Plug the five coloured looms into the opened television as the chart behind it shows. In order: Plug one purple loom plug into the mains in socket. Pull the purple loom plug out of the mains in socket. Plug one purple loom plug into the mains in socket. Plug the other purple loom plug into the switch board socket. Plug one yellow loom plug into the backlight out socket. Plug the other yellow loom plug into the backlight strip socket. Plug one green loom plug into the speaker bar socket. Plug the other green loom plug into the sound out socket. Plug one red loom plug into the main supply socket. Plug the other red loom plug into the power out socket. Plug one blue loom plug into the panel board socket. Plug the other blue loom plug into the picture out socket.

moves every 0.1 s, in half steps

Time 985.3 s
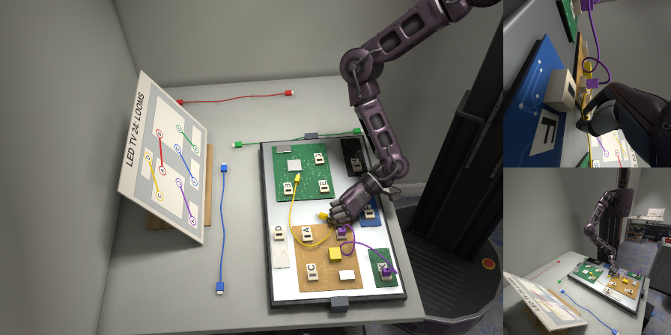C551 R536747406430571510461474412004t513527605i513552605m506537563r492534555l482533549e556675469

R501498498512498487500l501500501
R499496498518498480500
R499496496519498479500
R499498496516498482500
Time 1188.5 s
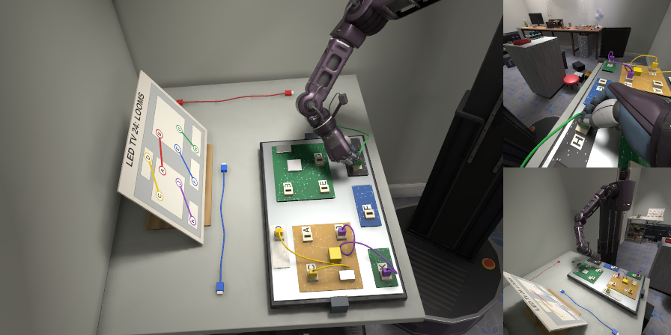C551 R557735447565575513510508401000t514536605i515546606m503537600r492535547l482535543e561657495

R499504502502510494500
R499506502501512498500
hold
hold
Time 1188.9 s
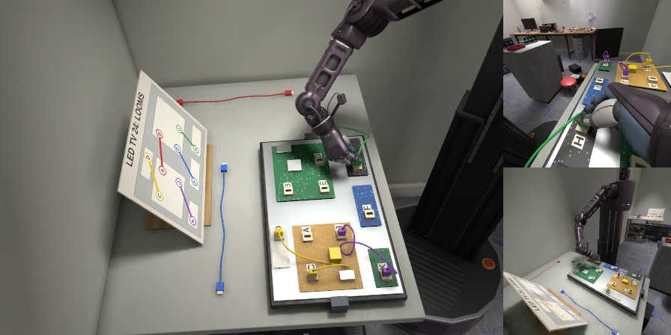C551 R556735447567574509504508400000t514536605i515546606m503537600r492535547l482535543e562658495

R502502501502502501500
hold
hold
hold
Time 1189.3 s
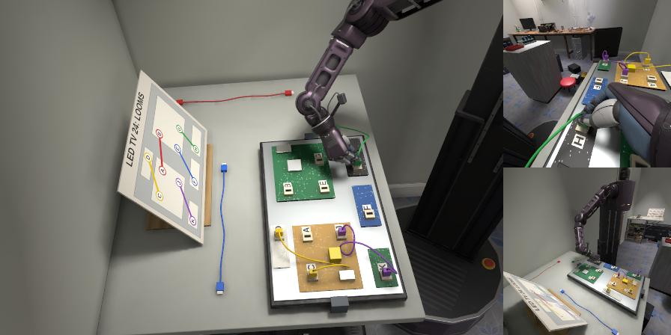C551 R556735447567574509503509400000t514536605i515546606m503537600r492535547l482535543e562657495

R504502499501508504500
R504502501502518509500
R505502504502524509500
R505502504501524511500
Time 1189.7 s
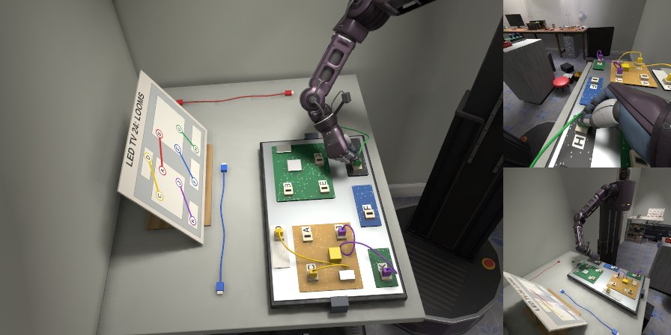C551 R556735447564576502493509401000t514536605i515546606m503537600r492535547l482535543e564655500

R506502502501524511500
R506502502503524511500
R504502501503524509500
R504502501505524510500
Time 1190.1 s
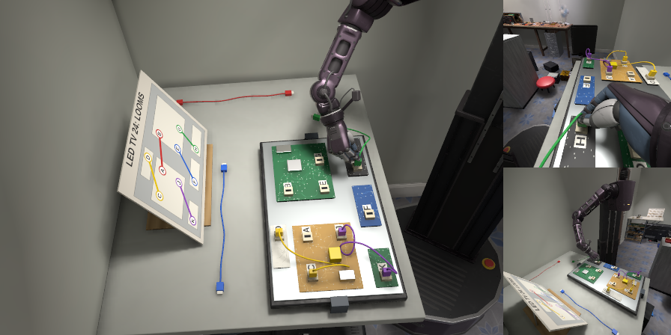C551 R557735447558581493476509403000t514536605i515546606m503537600r492535547l482535543e566652507

R504502501505524510500
R506502502506524508500
R504504499506524508500
R504504499505524510500
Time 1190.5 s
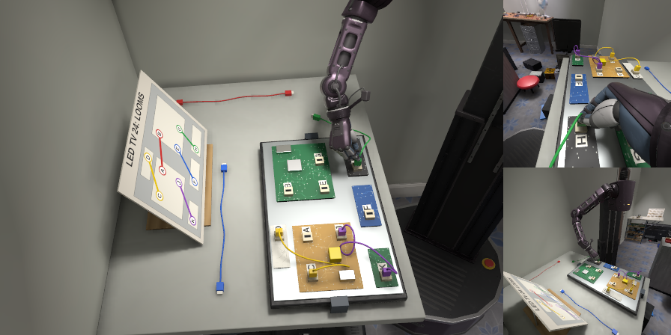C551 R557735447552584486459510409000t514536605i515546606m503537600r492535547l482535543e568648511

R506502502505524510500
R506502502506524508500
R504504499506522508500
R505504497508522509500
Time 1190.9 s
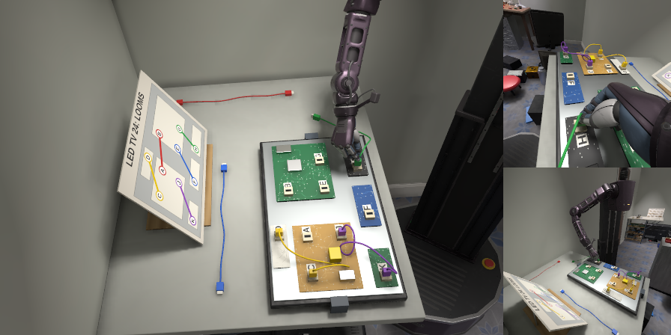C551 R557735447544588481444510417000t514536605i515546606m503537600r492535547l482535543e566644514

R505504497508524509500
R504502499508524507500
R504502501508524507500
R504502501508524507500
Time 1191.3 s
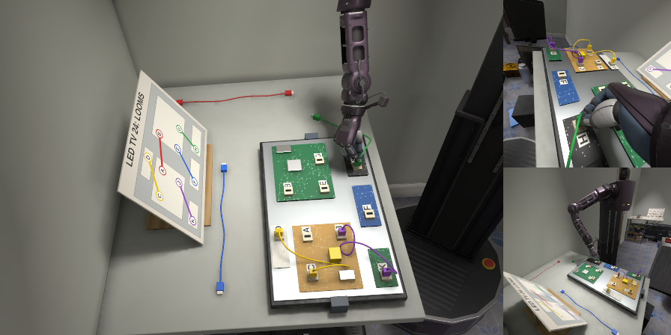C551 R558735447536591479431511428000t514536605i515546606m503537600r492535547l482535543e557637508

R504502501508524509500
R506502502507522506500
R504502501505516504500
hold
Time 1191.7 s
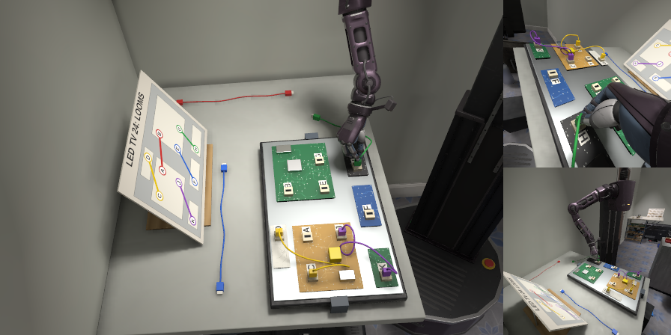C551 R558735447529593478421511440000t514536605i515546606m503537600r492535547l482535543e555637507

R502504499
hold
hold
hold
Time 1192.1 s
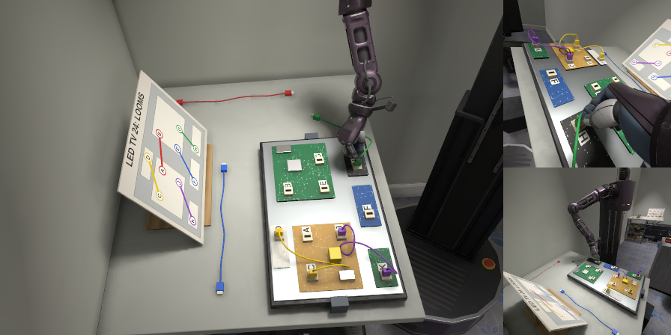C551 R558735447529593478421511440000t514536605i515546606m503537600r492535547l482535543e555637507

hold
hold
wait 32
R504504501502502501500
R503504503
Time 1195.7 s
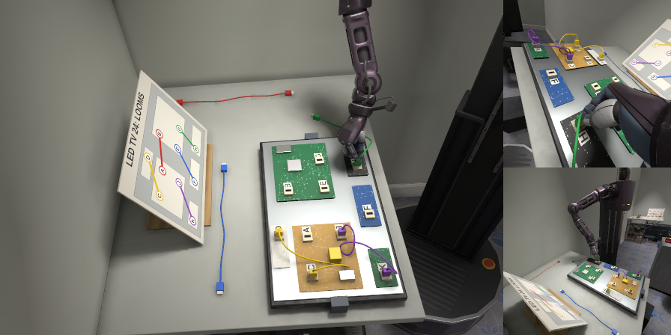C551 R558735447529593478420511440000t514536605i515546606m503537600r492535547l482535543e555637507

R505504504503504503500
R505504506503504503500
R505504506504506501500
R505504506506504502500
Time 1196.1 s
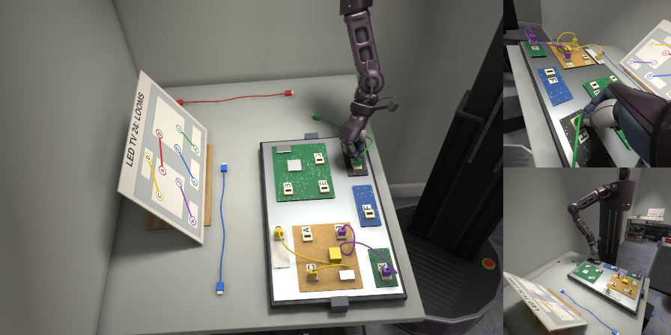C551 R558735448527594479418510443000t514536605i515546606m503537600r492535547l482535543e555637507

hold
R502504499502502501500
hold
hold
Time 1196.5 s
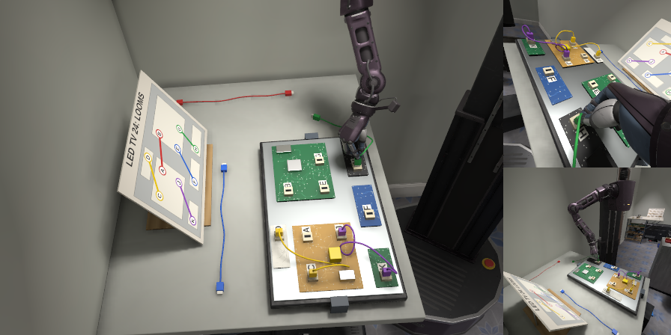C551 R558735448526595480418510444000t514536605i515546606m503537600r492535547l482535543e555637507

hold
R502504501495500496500
R501504504492500493500
R502506507488502492500
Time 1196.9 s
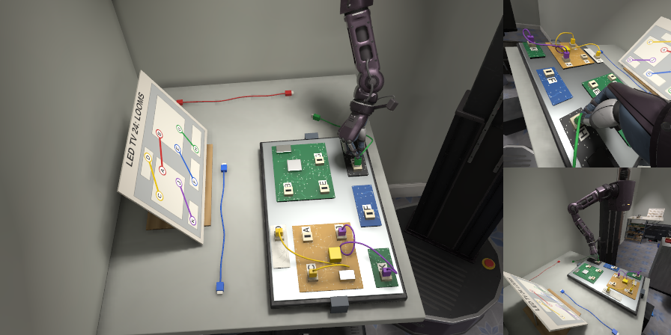C551 R558735449528593476418510444000t514536605i515546606m503537600r492535547l482535543e556637508

R502506507490502493500
hold
R502504501499500498500i501491497
hold
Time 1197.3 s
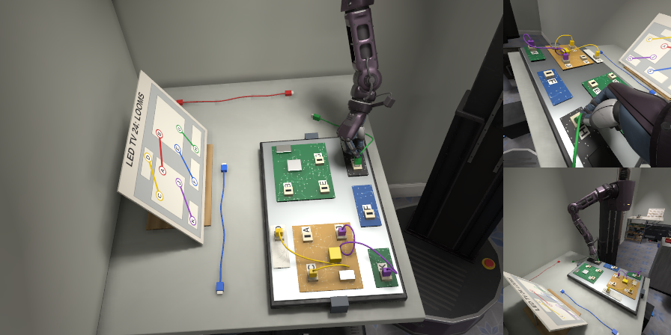C551 R558735450531591472418510444000t514536605i515546606m503537600r492535547l482535543e557637510

hold
hold
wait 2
R502504494502502501500
R502504492504502501500
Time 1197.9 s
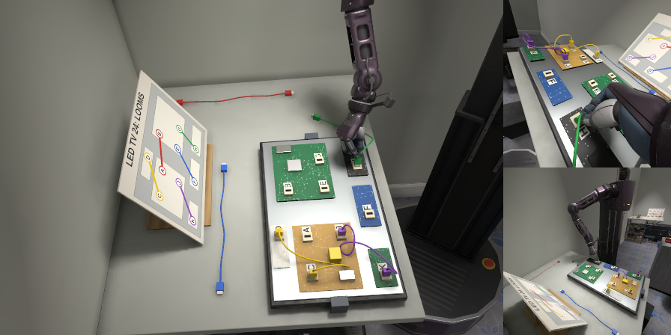C551 R558735449530591472417510445000t514536605i515546606m503537600r492535547l482535543e557637510

R503504490505502504500i500494498
R505504491507502504500
R505504491507504504500
R505506491506504502500
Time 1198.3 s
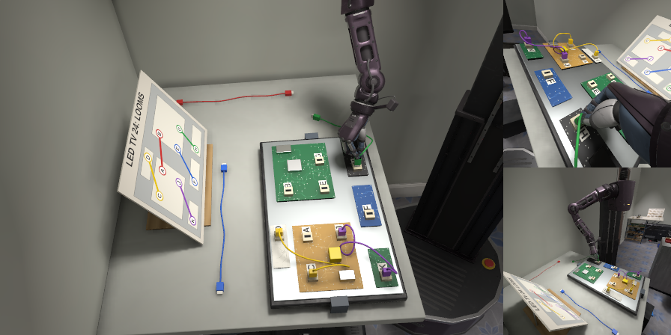C551 R558735448527593475416510447000t514536605i514546606m503537600r492535547l482535543e556637508

R504506493504502501500
Ri501496499
hold
hold
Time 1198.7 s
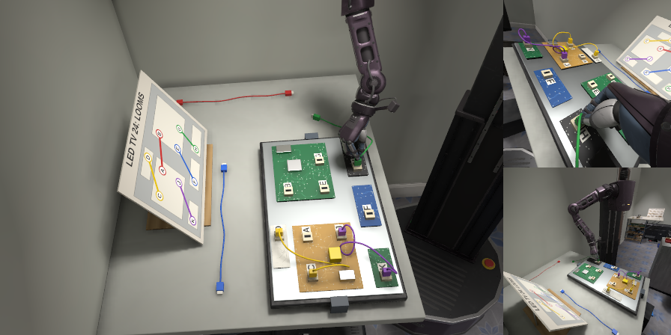C551 R558735448526593476416510447000t514536605i515546606m503537600r492535547l482535543e556638508

hold
hold
R502506499
R502508499
hold
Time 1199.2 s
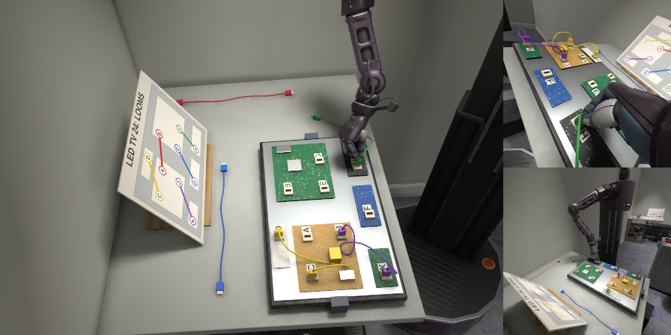C551 R558735448526593476416510447000t514536605i515546606m503537600r492535547l482535543e556638508

R504510499
hold
R504510499
hold
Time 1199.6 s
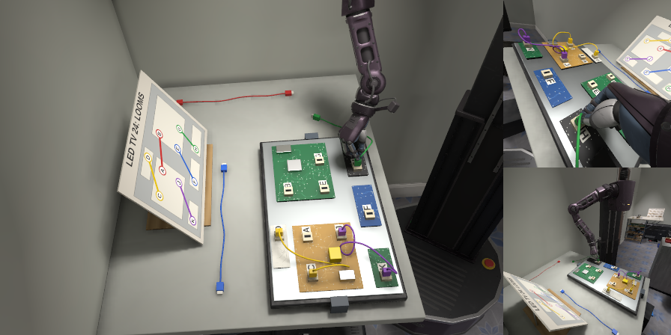C551 R558735448526593476416510447000t514536605i515546606m503537600r492535547l482535543e556638508

hold
Ri500498499
hold
hold
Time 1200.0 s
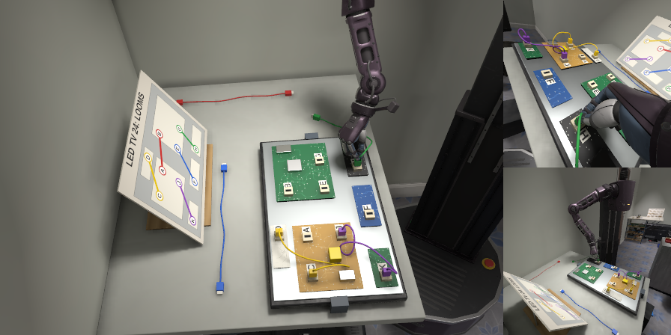C551 R558735448526593476416510447000t514536605i515547606m503537600r492535547l482535543e556638508

hold
hold
Ri500498500
hold
